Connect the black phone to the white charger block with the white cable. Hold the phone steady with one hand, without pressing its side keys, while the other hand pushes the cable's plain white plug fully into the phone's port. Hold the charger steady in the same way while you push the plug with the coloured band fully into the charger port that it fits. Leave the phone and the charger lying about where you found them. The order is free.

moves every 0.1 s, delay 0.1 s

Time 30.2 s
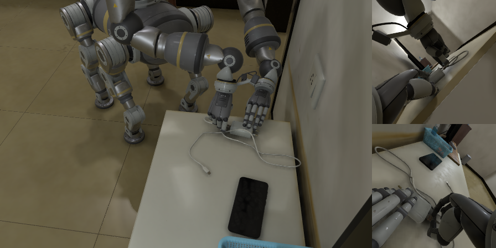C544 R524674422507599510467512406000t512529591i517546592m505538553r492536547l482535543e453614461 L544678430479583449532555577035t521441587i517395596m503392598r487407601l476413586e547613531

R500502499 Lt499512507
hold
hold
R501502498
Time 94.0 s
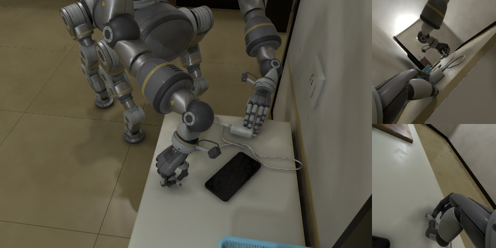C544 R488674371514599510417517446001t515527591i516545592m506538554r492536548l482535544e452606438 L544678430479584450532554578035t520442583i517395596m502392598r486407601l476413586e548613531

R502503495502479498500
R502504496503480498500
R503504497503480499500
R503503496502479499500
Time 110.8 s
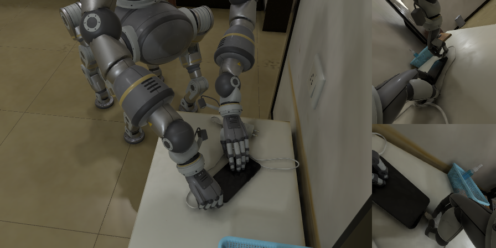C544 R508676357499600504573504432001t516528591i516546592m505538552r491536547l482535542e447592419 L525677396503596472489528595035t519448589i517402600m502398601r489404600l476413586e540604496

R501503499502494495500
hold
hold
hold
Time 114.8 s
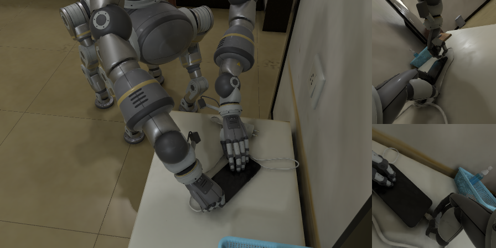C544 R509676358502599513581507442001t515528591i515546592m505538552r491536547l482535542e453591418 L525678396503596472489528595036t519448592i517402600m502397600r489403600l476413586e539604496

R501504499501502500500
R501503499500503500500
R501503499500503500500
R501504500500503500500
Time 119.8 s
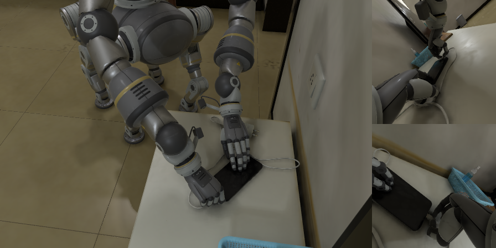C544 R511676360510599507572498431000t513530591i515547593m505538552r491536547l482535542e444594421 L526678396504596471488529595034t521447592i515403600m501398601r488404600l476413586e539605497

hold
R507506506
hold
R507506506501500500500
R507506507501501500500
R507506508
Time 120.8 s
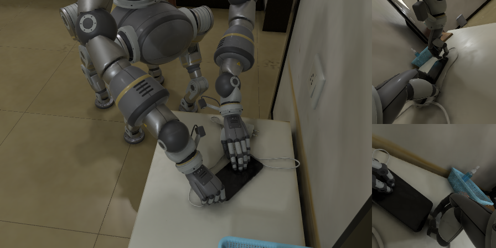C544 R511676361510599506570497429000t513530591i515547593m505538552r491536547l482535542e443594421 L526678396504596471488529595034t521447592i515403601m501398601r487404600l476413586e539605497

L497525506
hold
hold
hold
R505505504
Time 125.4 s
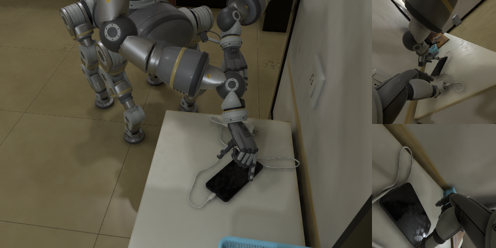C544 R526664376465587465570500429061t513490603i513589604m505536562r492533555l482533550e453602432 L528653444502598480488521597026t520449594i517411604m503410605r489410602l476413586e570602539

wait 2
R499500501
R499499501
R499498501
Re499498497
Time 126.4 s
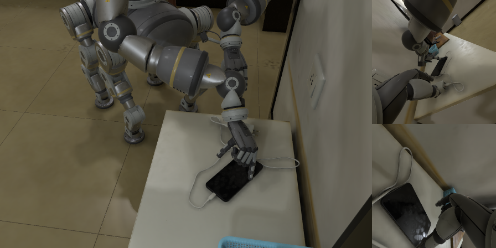C544 R526663376465587465570500429061t513490603i513589604m505536562r492533555l482533550e453601431 L528653444502598480488521597026t520449594i517411604m503410605r489410602l476413586e570602539

R500517499
R500521499
R500519499499500500500
R500514500
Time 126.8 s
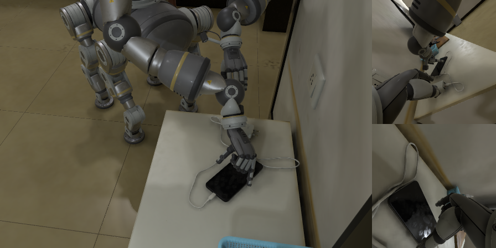C544 R526672376464587465570500429061t513490603i513589604m505536562r492533555l482533550e456602433 L528653444502598480488521597026t520449594i517411604m503410605r489410602l476413586e570602539

R500511501
R500506500
hold
hold
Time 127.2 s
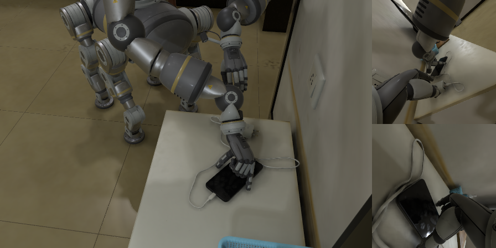C544 R526674376465587465570500429060t513490603i513589604m505536562r492533555l482533550e458603434 L528653444502598480488521597026t520449594i517411604m503410605r489410602l476413586e570602539

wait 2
Rt500506501i500498500
Rt500508501i500495502
hold
Ri500494500
Rt500507502i500491502m500500499
Rt500517502i500483502m500500498r500501498l500500498
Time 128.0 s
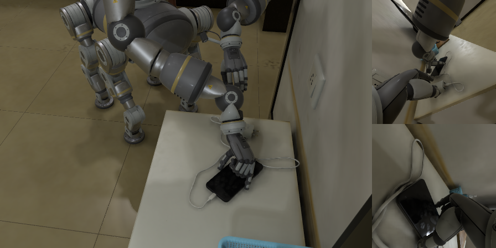C544 R526674376465587465570500429050t513497604i513583605m505536562r492533555l482533550e457603434 L528653444502598480488521597026t520449594i517411604m503410605r489410602l476413586e570602539

Rt500521501i500481502m500500497r500500497l501500498
Rt501522500i501479501m500500497
Rt501526500i501474501m500500497r500500498l501501498
Rm500500497r500500498
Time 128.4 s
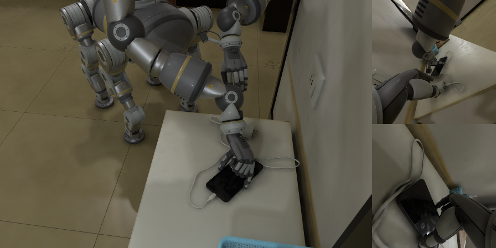C544 R526674376465587465570500429047t513499605i513581606m505537558r492534552l483533547e457603434 L528653444502598480488521597026t520449594i517411604m503410605r489410602l476413586e570602539

Rt501524500i501476501r500500498l500500498
R500500498500499501500m500500497r500500498l500500498
R502499490500494501500t501526499i501474500r500500498
R505499481500488500500
R507499474500484500500t501525500i502475501m500500498r500501498l500501498
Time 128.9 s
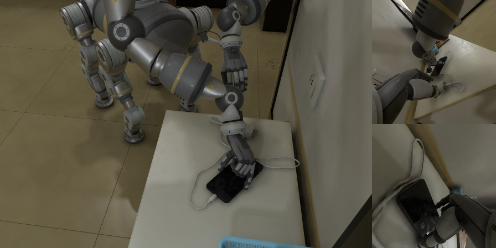C544 R527674373466586463574500433047t513499605i512580606m505537555r492534550l482533545e458601431 L528653444502598480488521597026t520449594i517411604m503410605r489410602l476413586e570602539

R508499472500483500500t500524500i501477501m500501498
R508499473500484500500t500523500i501479501
R507500476501485500500
R506500481501487499500r500501499l500501499
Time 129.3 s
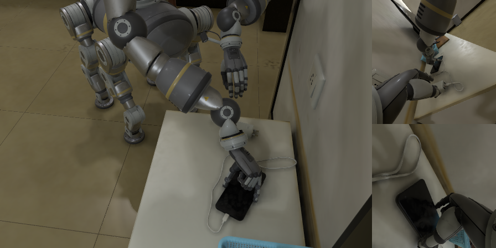C544 R530674362476586456588501453048t513499605i513580606m505537553r492535548l482534543e462596425 L528653444502598480488521597026t520449594i517411604m503410605r489410602l476413586e570602539

R504499486500491499500
R502499493
R501499497500499500500
hold
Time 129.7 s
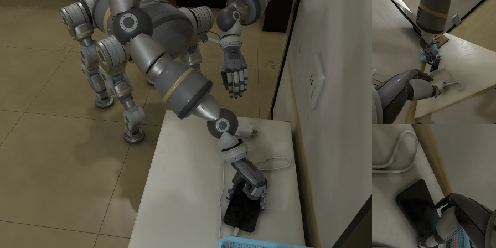C544 R532673357481587454593500463048t513499605i513580606m505538553r492535547l482535543e464593423 L528653444502598480488521597026t520449594i517411604m503410605r489410602l476413586e570602539

Rr499501500
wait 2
Rt500517501i501484501
Rt500506501i500495501
Rt500499500i500501500
hold
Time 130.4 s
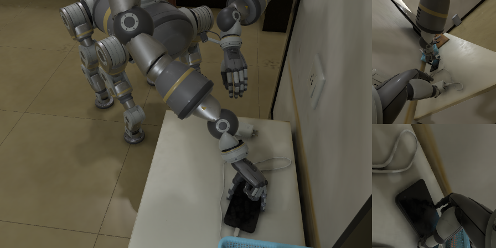C544 R532673356481587454593500463050t513498605i513582606m505538553r491536547l482535543e464593423 L528653444502598480488521597026t520449594i517411604m503410605r489410602l476413586e570602539

Rt500499500
Ri499500500
Rt500497500i500502500
Ri500503499
Ri500502500r500499500
Rt500499500m500500501r500499501l500500501
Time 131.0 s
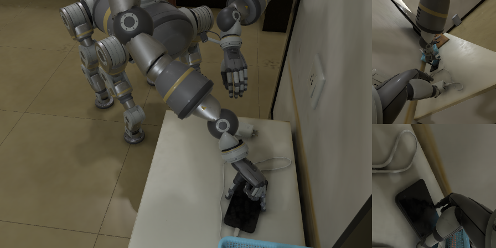C544 R532673356481587454593500463055t513494605i513584605m505538553r491536547l482535543e464593423 L528653444502598480488521597026t520449594i517411604m503410605r489410602l476413586e570602539

Rt500499500m500499502
Ri500501500m500500505r500500503l501497503
R500497500t499499500i500501500m500499506r500499503l500499503
R500482500i500501500m500500505r500499506l501499505
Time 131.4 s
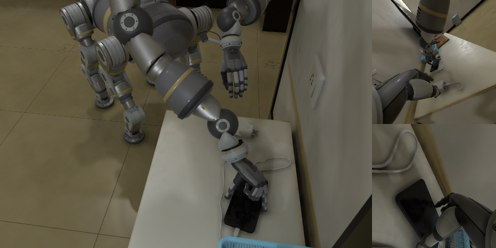C544 R532673356481587454593500463056t513493604i512586605m505537558r491535550l482533545e464593423 L528653444502598480488521597026t520449594i517411604m503410605r489410602l476413586e570602539

R497467501i500501500m500500504l500500503e469493485
R486461506t500499500m500500503r500499504l501499503e455492483
R475464512r500500502
R466469516
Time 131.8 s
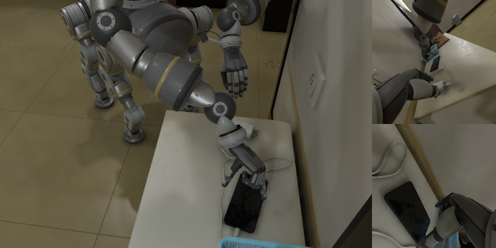C544 R526658359481586453593500463057t512491604i512586605m505536562r491534555l482533549e446590417 L528653444502598480488520597026t520449594i517411604m503410605r489410602l476413586e570602539

R463472516l500500501 L500500500
R465476515
R470479513
R476484511
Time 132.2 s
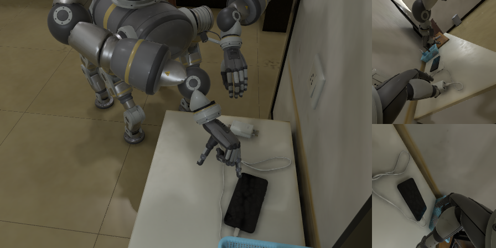C544 R512648365481587453593500463057t512491604i512586605m505536562r491534555l482533550e426586417 L528653444502598480488521597026t520449594i517411604m503410605r489410602l476413586e570602539

R482489508
R491494504
hold
hold
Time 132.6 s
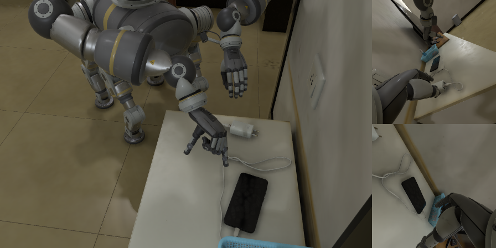C544 R507644368481587454593500463057t512491604i512586605m505536562r491534555l482533550e421584417 L528653444502598480488521597026t520449594i517411604m503410605r489410602l476413586e570602539

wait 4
R501500500
hold
hold
hold
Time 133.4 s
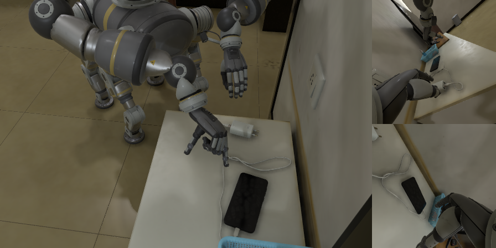C544 R507644368481587454593500463057t512491604i512586605m505536562r491534555l482533550e421584417 L528653444502598480488521597026t520449594i517411604m503410605r489410602l476413586e570602539

hold
hold
hold
hold
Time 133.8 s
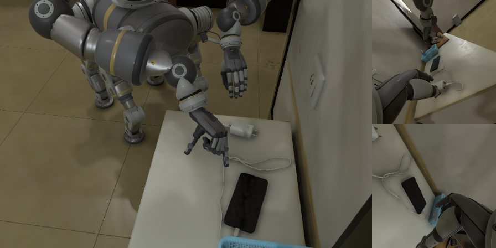C544 R507644368481587454593500463057t512491604i512586605m505536562r491534555l482533550e421584417 L528653444502598480488521597026t520449594i517411604m503410605r489410602l476413586e570602539

hold
hold
hold
hold
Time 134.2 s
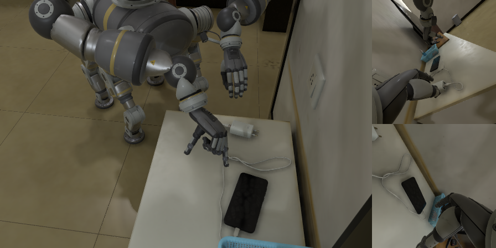C544 R507644368481587454593500463057t512491604i512586605m505536562r491534555l482533550e421584417 L528653444502598480488521597026t520449594i517411604m503410605r489410602l476413586e570602539

done
